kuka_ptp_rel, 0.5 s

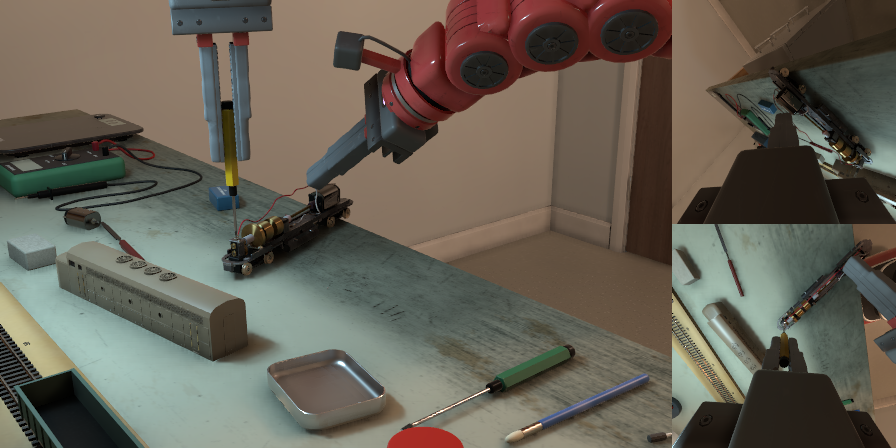R joints 48 23 -30 4 -19 -31 125, 657 -191 970, 0 0 -100, -90 43 0, 10. L joints -41 6 9 19 51 -19 -172, 527 -247 909, 23 -75 -62, 45 65 -61, 0. Torso joints 830. Camera 991 447 1140, -54 -78 -32, -82 58 -3

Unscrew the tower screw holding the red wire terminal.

R: PTP_REL {A1 0.09, A2 3.25, A3 -0.25, A4 -3.47, A5 8.07, A6 2.94, A7 -42.05}
R: GRIP(0.5)
L: GRIP(0.4)
